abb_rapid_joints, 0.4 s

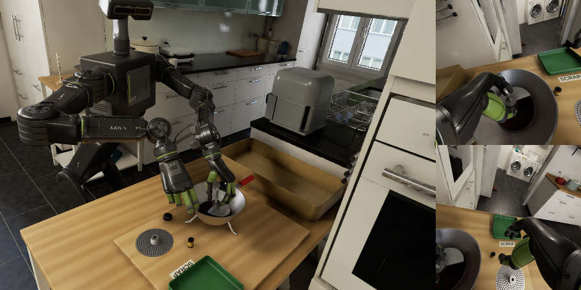R joints 85 74 -89 110 48 -72 97, 521 -402 999, 22 15 -96, 67 -74 4, 44, tips 15 18 124, 24 76 125, 6 76 125, -10 41 66, -21 39 60. L joints 75 -15 -91 51 47 -48 79, 559 -251 919, -3 -38 -93, -99 15 -3, 33, tips 15 -23 124, 24 -71 125, 6 -72 125, -10 -40 66, -21 -39 59. Torso joints 448. Base. Camera 766 -1016 1527, -25 86 -45, 94 33 10
T_ROB_R: MoveAbsJ [85.5,73.8,-89.4,110.2,47.7,-71.9,97.1], vmax, fine, tool0;
T_ROB_R: g_MoveTo 43.6;
T_ROB_R: Set_thumb [15.0,17.5,124.1];
T_ROB_R: Set_index [24.0,75.9,125.2];
T_ROB_R: Set_middle [6.1,76.3,125.1];
T_ROB_R: Set_ring [-9.6,40.5,65.9];
T_ROB_R: Set_little [-21.3,39.4,59.6];
T_ROB_L: MoveAbsJ [75.4,-15.4,-90.9,51.0,47.0,-48.5,78.9], vmax, fine, tool0;
T_ROB_L: g_MoveTo 32.8;
T_ROB_L: Set_thumb [14.9,-23.4,124.1];
T_ROB_L: Set_index [23.7,-70.7,125.3];
T_ROB_L: Set_middle [6.1,-71.6,124.9];
T_ROB_L: Set_ring [-9.7,-39.9,66.0];
T_ROB_L: Set_little [-20.9,-39.2,59.4];
Set_torso [447.7];
Set_base [0.0,0.0,0.0];

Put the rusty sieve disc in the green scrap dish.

T_ROB_R: MoveAbsJ [85.5,73.8,-89.4,110.2,47.8,-72.0,97.0], vmax, fine, tool0;
T_ROB_R: g_MoveTo 43.8;
T_ROB_R: Set_thumb [14.6,17.9,124.1];
T_ROB_R: Set_index [24.0,76.0,125.1];
T_ROB_R: Set_middle [6.1,76.4,125.1];
T_ROB_R: Set_little [-21.1,39.4,59.7];
T_ROB_L: MoveAbsJ [74.5,-15.6,-91.2,50.3,46.2,-47.6,79.0], vmax, fine, tool0;
T_ROB_L: g_MoveTo 33.7;
T_ROB_L: Set_thumb [15.0,-22.4,124.3];
T_ROB_L: Set_index [23.7,-70.8,125.3];
T_ROB_L: Set_middle [6.1,-70.7,125.2];
T_ROB_L: Set_ring [-9.7,-39.9,65.4];
T_ROB_L: Set_little [-21.5,-39.3,59.0];
Set_base [0.1,0.0,0.0];
